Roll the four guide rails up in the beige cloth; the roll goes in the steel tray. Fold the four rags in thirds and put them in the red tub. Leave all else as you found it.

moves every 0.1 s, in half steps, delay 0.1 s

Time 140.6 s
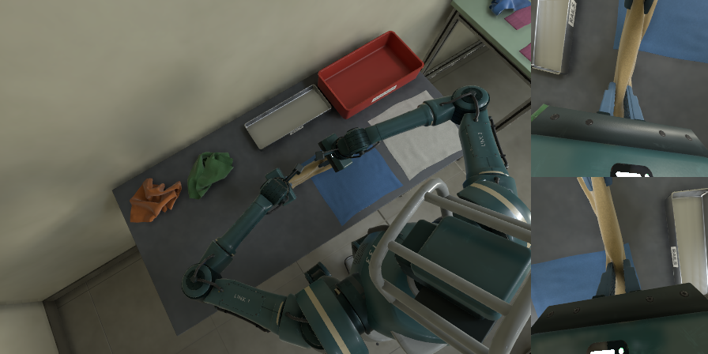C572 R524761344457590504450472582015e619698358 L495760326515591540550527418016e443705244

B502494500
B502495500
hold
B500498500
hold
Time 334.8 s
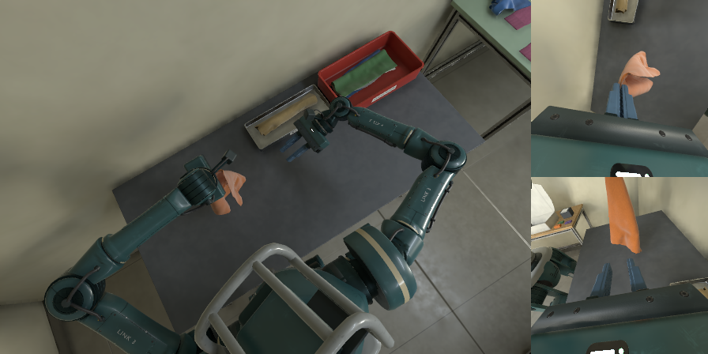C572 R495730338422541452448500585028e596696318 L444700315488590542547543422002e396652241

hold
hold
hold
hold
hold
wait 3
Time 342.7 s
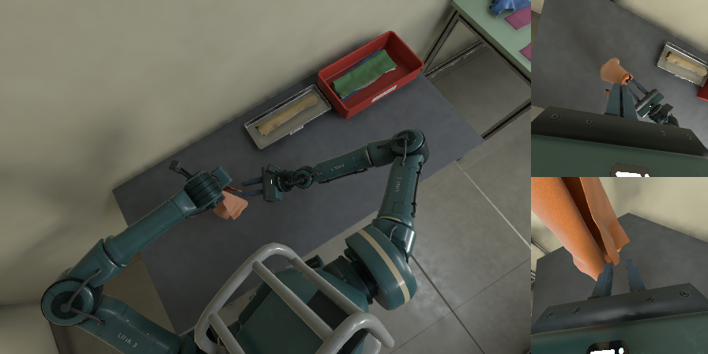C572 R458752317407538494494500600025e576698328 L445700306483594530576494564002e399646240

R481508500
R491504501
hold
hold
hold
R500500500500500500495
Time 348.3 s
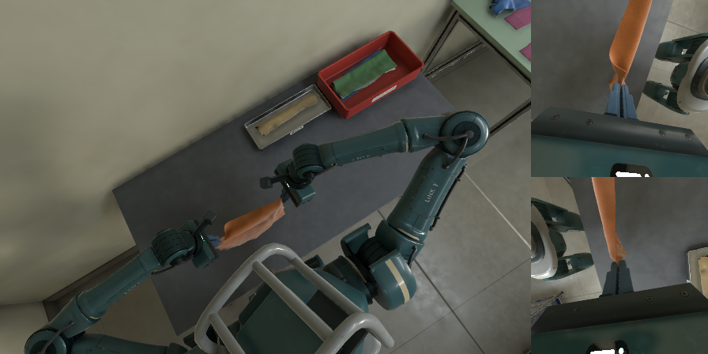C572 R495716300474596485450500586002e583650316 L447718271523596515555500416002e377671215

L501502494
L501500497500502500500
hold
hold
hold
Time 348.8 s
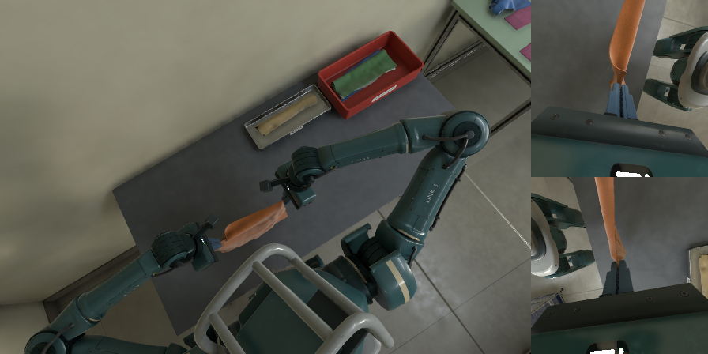C572 R496715299477596486449500586002e582648316 L447718270524596514551500414002e376672214

hold
hold
hold
hold
hold
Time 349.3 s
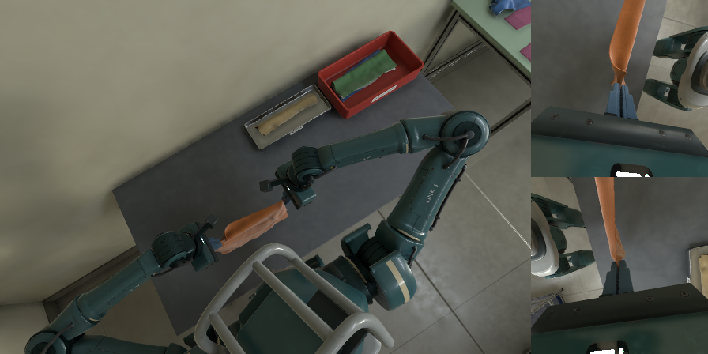C572 R496715299477596486449500586002e582648316 L447718270524596514551500414002e376671214

hold
hold
hold
hold
hold
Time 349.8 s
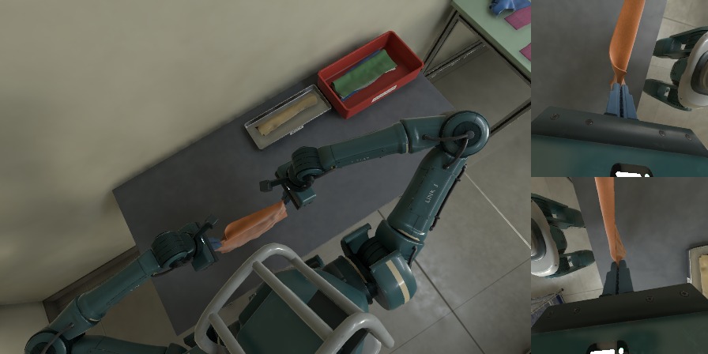C572 R496715299476596486449500586002e582648316 L447718270524596514551500414002e376671214

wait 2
R499504503 L498504504
R497508507 L497510507
R493514511500498500500 L495516510
R491518515 L491518512
R490522518e483498506 L489520516501500502500
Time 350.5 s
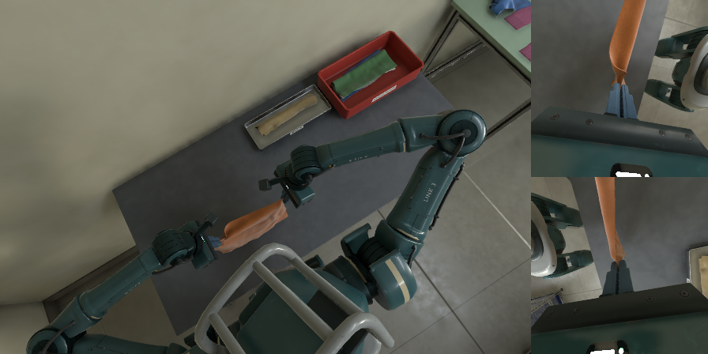C572 R495718301477596486448500586002e581649317 L446721271524596514551500414002e376672215

R487526520502500499500e480498510 L488524519
R484530527e475502513 L484528524499500503500
R480536533502500499500e471510518 L483534529
R478540537502500499500e471526525 L480536536499500503500
R476544541502500499500e470534528 L478540537
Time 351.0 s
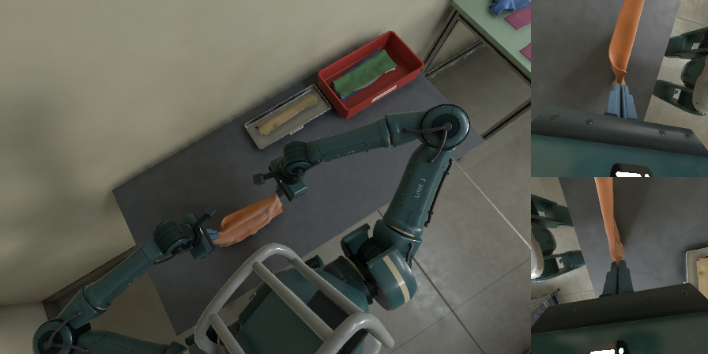C572 R491726308478597486448500586002e575650320 L442728278523596514551500414002e376676217

R474546542502500499500e468528524 L476542538499500503500
R474546542503500498500 L476544538
R473548545 L477546540499502503500
R472550546501500497500 L476548541
R473554547501500497500 L475550544499500503500
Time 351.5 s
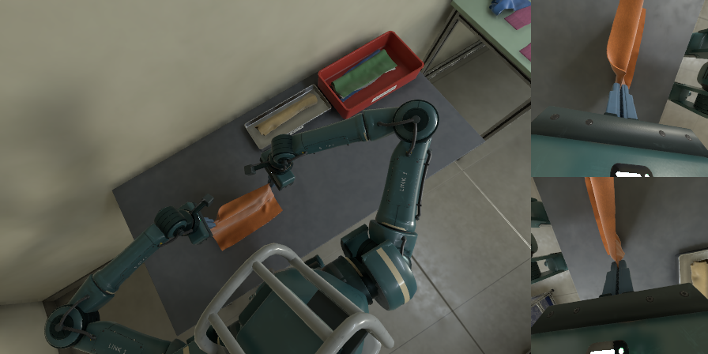C572 R484738319480597488448500586002e566657326 L436740288521597512551500414002e377681223

R473554547503500498500 L473552545498500504500e512514530
R472554546e457526515 L475550544
R473552545502500499500 L476546541499500503500
R473552545502500499500 L476548541500500504500
R473554545503500498500 L476552541
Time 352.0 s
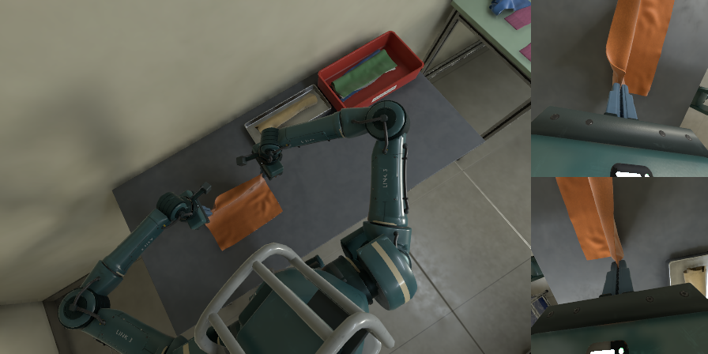C572 R477753331482598489448500586002e554664331 L429753299519598511551499414002e380685230

R472550543 L476548541499500503500
R474550542502500499500 L476548538
R476548538502500499500 L480546533499500503500
R479546534 L482544532
R479546534502500499500 L480544533
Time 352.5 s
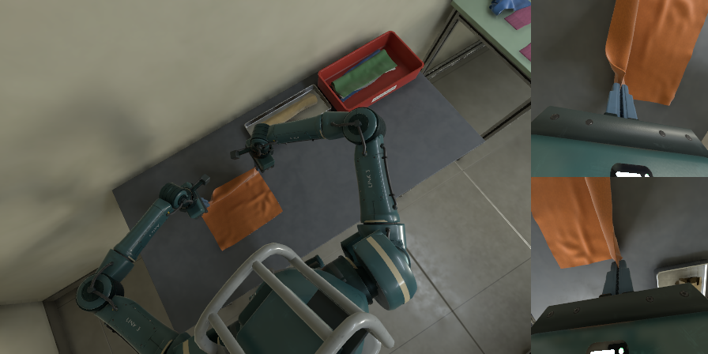C572 R470766342484598490448500586002e544675333 L423765309517598509551500414002e384692238

R480548536 L480546533501500502500
R480546533502500499500 L481544530
R484542527 L485540526499500503500
R487530520 L489530521
R492520514 L494520513
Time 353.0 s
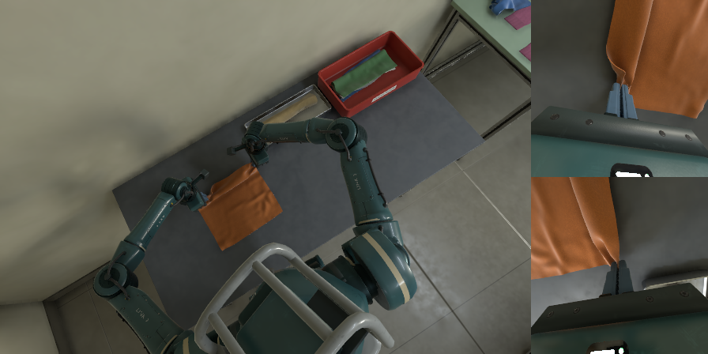C572 R465778350485598491448500586002e535686333 L419777317516598509551500414002e389699244

R495510508 L495510508
hold
R500500500
hold
hold
hold
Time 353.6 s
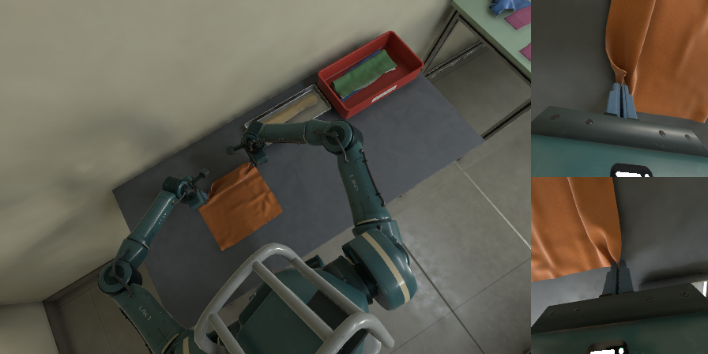C572 R464780352485598491448500586002e533689332 L418779319515598509551500414002e391701245

hold
R499500503500500500510 L498500501500500500510
R499498506500500500514 L496498505500500500514
R497498507 L495498508
R497498507499500498508 L495498508500500500509
R496498505 L496498505
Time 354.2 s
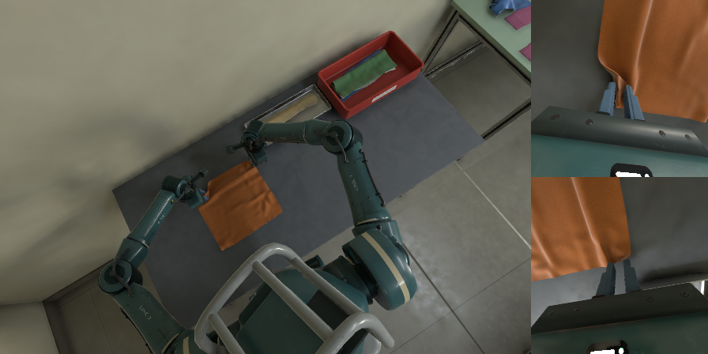C572 R464780353485598491448500586016e533689332 L417778320515598509551500414016e391701246

R498496504500500500505 L496496505500500500505
R499486503 L496486505
R502476503502500499504 L495476503498500501504
R503468501502500496500 L496468500499500503500
R503466498502500496500e500470500 L497466499498500504500
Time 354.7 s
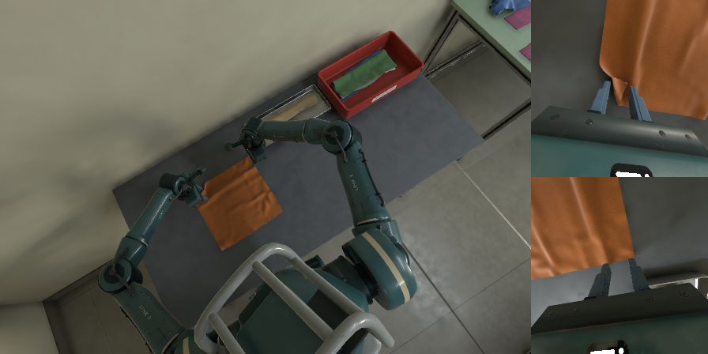C572 R464777354485599491448500586033e533687332 L416776321515598509551500414033e391699246

R503474498502500496500e499470498 L497474499498500504500
R504486495502500496500e497482499 L501486494498500504500
R508496483503500493500 L506494482496500505500
R513500468503500493503 L513500471496498505503
R518500456503498493500e520488502 L520502460497498507500
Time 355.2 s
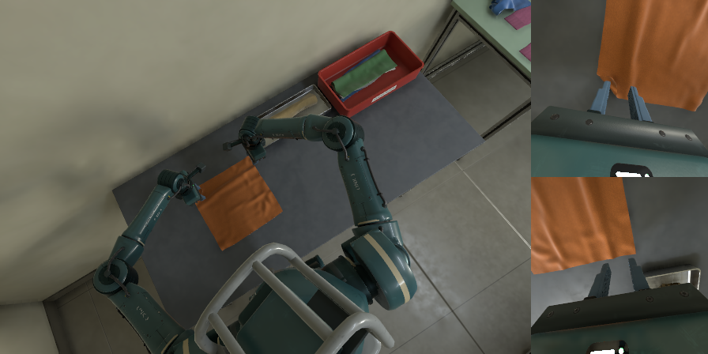C572 R465771352490599494448500586033e533681332 L416770319511599507551500414033e390695246

R521498447503498493500e525490503 L524500452497498507500
R523500439503498493500 L529498444495498508500
R526500435505498492500 L532498441494498506500
R527500434505498492500e512482500 L531500439496498505500
R526500435503498493500e515498502 L530500442496498505500
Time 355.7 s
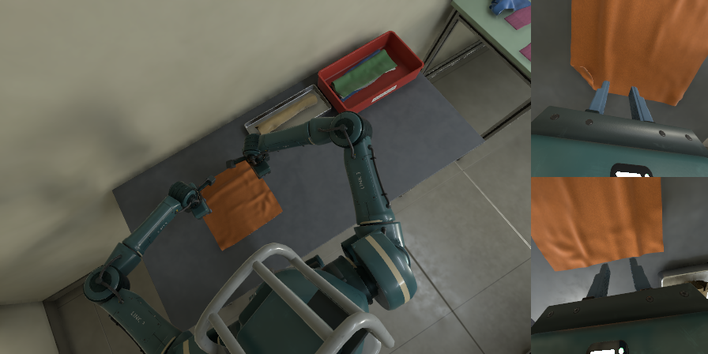C572 R471771338495600497447500585036e537677332 L423770306505600503553500415036e387693242

R522500444502498496500e515504502 L529500447496498505500
R519502451502498496500e510500501 L527500455
R513500464 L518500468497500502500
R509500476501500497500 L510500478
R505500490 L505500490498500501500
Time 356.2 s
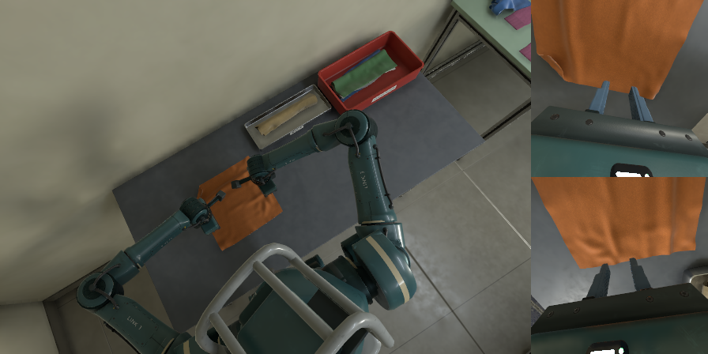C572 R476771324499600500446499584036e539676332 L429770293501600501554500416036e384692238

hold
hold
hold
R501516497 L499516498
R501532494 L498530497500502500500
R500542493500502500500 L498542492
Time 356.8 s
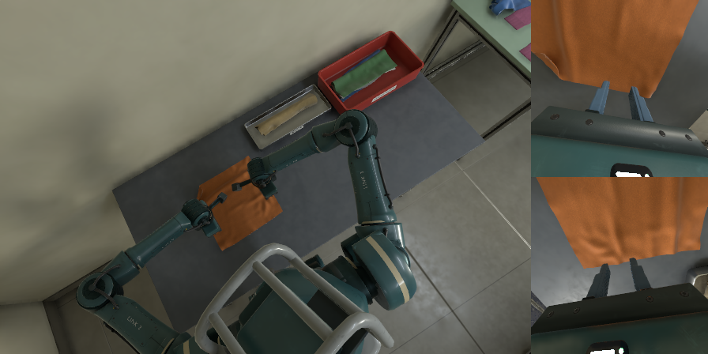C572 R477772322500600500446500584036e539676332 L430771292501600500554500416036e384692238

R500542493 L498542492500502500500
R501536494500502500500 L499538494e504514502
R501528497e498526501 L498528497e505510504
R500518500e506526499 L499518498e504508502
R502514499e508524502 L499514498e499504498
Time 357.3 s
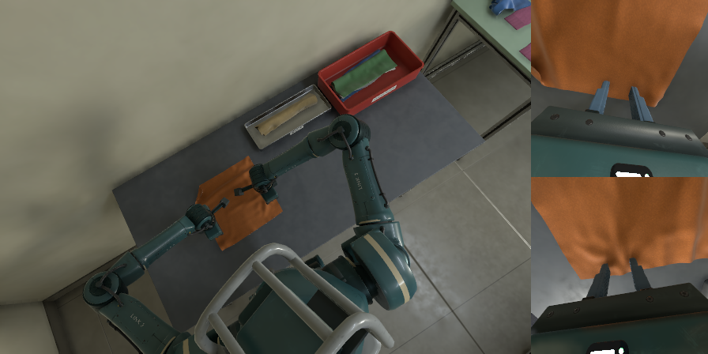C572 R477782321500600500447500585036e536683333 L429781291501600500553500415036e385696238

R500506500 L500506500
hold
hold
hold
R500504500500500500494 L500506500500500500494
R500506500
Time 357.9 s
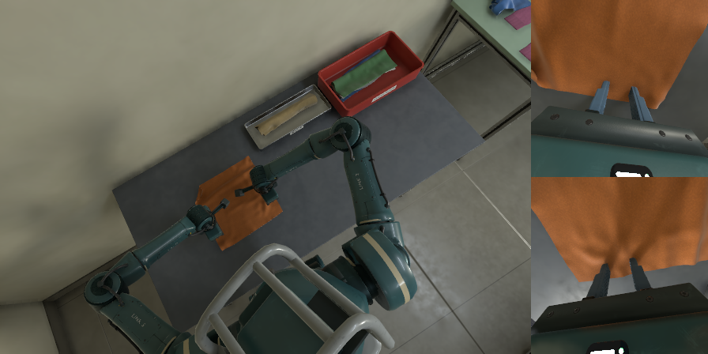C572 R477783321500600500447500585036e537686333 L429782291500600500553500415036e385697239

hold
hold
R501506502500500500493 L500508500499500498493
hold
hold
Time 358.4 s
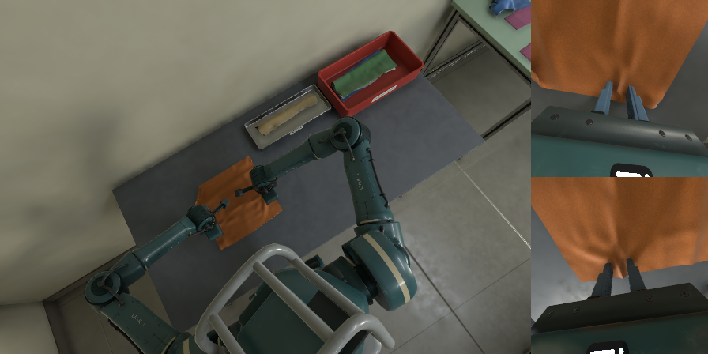C572 R477783320500600501447499585023e537686333 L429782291500600500553500415023e385697239

hold
R500506500499500498494 L499508498500500500494
hold
hold
hold
R502506499498500501494 L499508498499500498494
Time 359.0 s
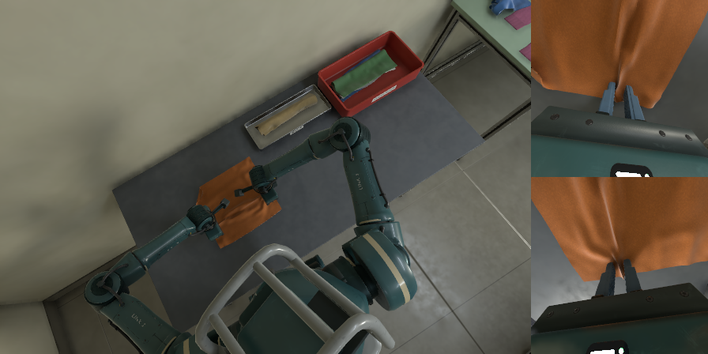C572 R477783321500600500447500585017e537686333 L429782291500600501553501415017e385697239

hold
hold
L499508498500500500500
R501506502500500500496 L499508498500500500496
hold
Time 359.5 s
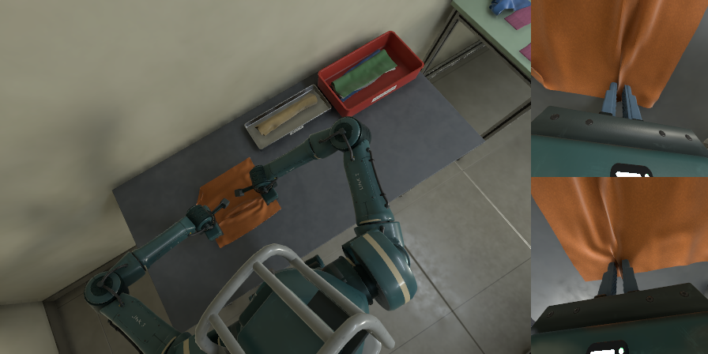C572 R477783320500600500447500585011e537686333 L429782291500600501553500415012e385697238

hold
hold
R503506501499500498495 L499508498500500500495
hold
hold
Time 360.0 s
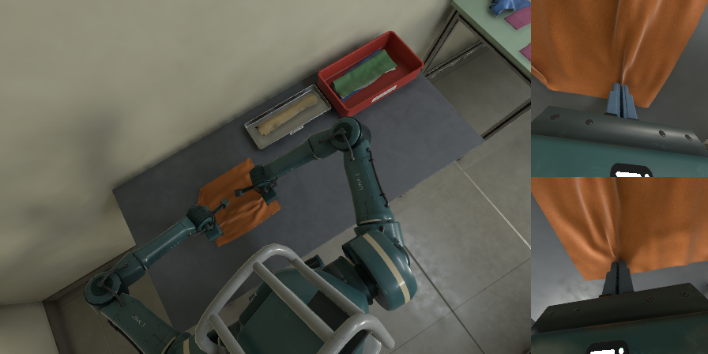C572 R477783321500600500447500585002e537686333 L429782291500600501553501415002e385697238

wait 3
R501496502500500500500 L500498500
R501484502 L498486501
R499468503 L498470504
R500458504501500502500 L499456506501500502500
R501452506503500501500 L500450507
R501446509503500501500 L501446509503500501500
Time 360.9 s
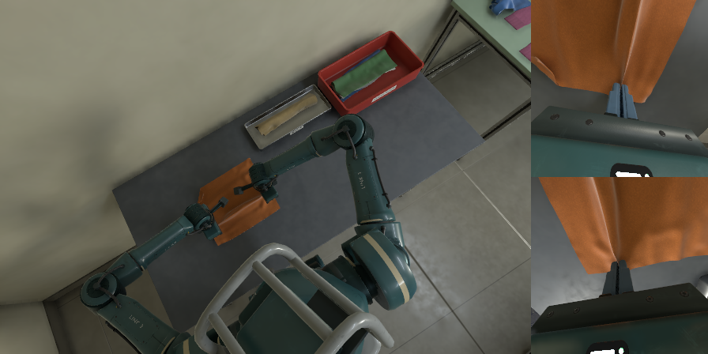C572 R477778321499600501447499585002e539682333 L429776291500600501553501415002e384694238

R498442508503500501500 L498444508503500501500
R499442510504500502500 L499444510504500502500
R503442512504500502500 L501440513
R506438517504500502500 L503438517504500502500
R509432523507500503500e531456493 L509430523505500504500
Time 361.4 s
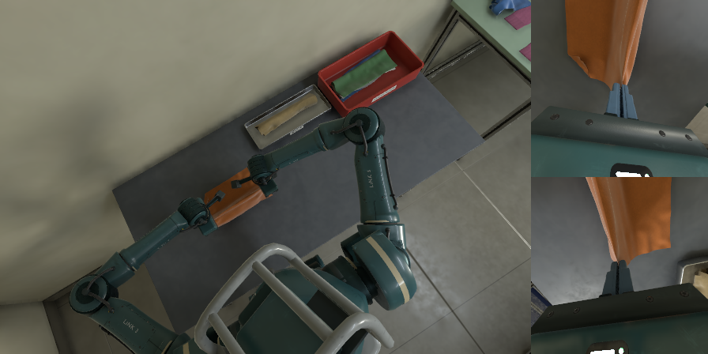C572 R477763324498600504447496585002e544674333 L429761294499600504553504415002e383687237

R513428525508502505500 L513428525506500506500
R518426529508502505500 L516424530508502505500
R518426533508502505500 L518426533508502505500e516458518
R520430537508502505500 L519430538509502506500e521456522
R521436539508502505500 L520436540509500506500
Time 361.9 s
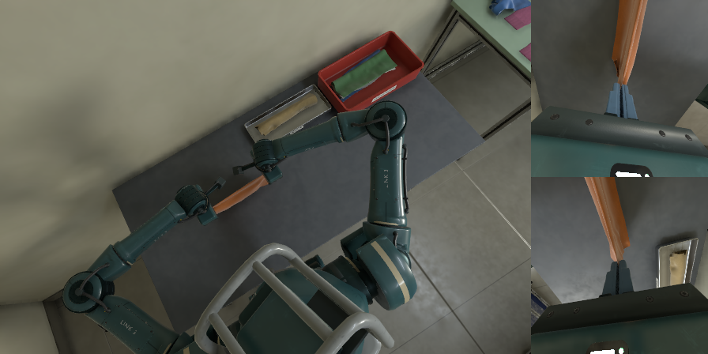C572 R481743331494599510448488585002e555664330 L433742301495599510552511415002e386677240

R521444541509500504500 L521444541508500505500
R521450546509500504500 L520450544508500505500
R522454555508500505500 L521456553509502506500
R524456562508502505500 L523458564510502505500
R526458573509502504500 L525458574510500505500
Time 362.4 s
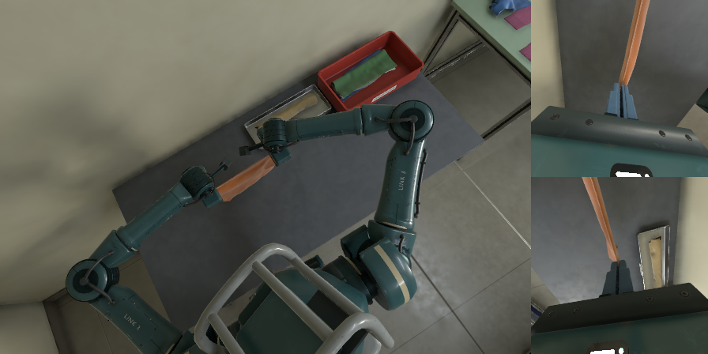C572 R486728343489598517450480584002e566660328 L438727312490598517550520416002e393669248

R527462578510502505500 L525460579510500505500
R528464579510500505500 L526464580509500506500
R528466577508500505500e519498493 L525466579508502505500
R523470568508500505500 L522470571508502505500
R520476558508502505500 L518476559509500504500
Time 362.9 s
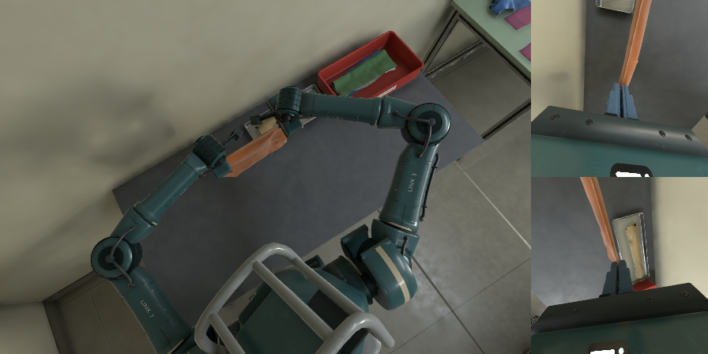C572 R493718362485596524451472583002e573660326 L445717332486596524549528417002e408666260

R515484543 L513484544507500503500
R510490527503500501500 L507490531504500502500
R504496514 L502494515
hold
hold
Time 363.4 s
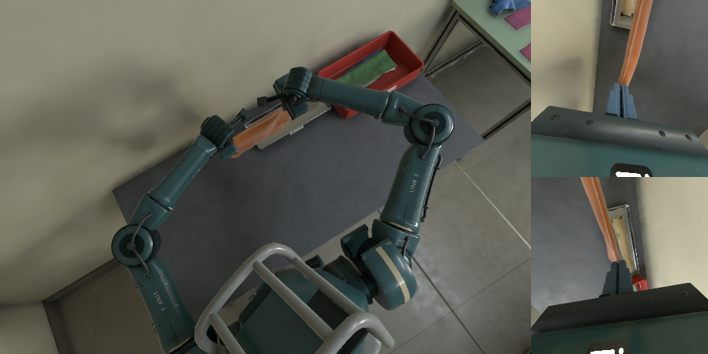C572 R497714373483595528452468582002e574661325 L448713343484595528548532418002e417665265

hold
hold
hold
hold
hold
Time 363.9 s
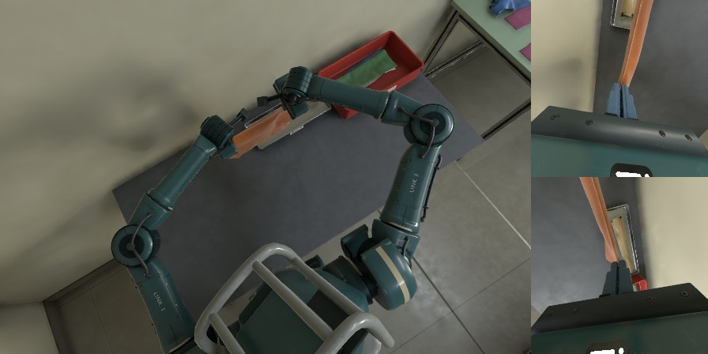C572 R497714373484595528452468582002e574661325 L448712343484595528548532418002e417665265

hold
hold
hold
hold
hold
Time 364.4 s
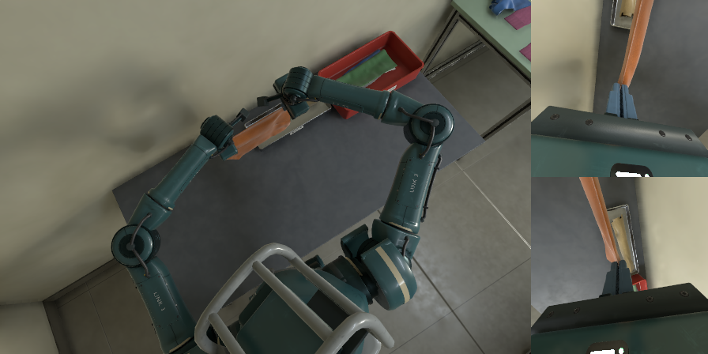C572 R497714373484595528452468582002e574661325 L448712343484595528548532418002e417665265

B500499500
B500497500
B500494500
B500491500
B500489500
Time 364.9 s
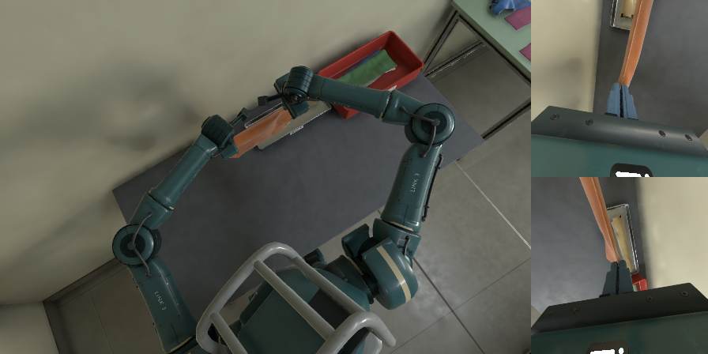C572 R498714373484595528452468582002e575661326 L449712343484595528548532418002e418665265

B500486500
B500483501
B500481501
B500479500
B500476500
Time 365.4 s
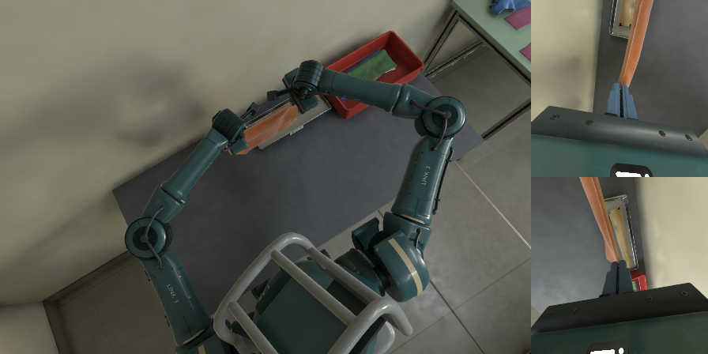C572 R504714377483595528452468582002e581661330 L455712347484595528548532418002e424665269

B500474501
B500472501
B500470500
B500468500
B500467501
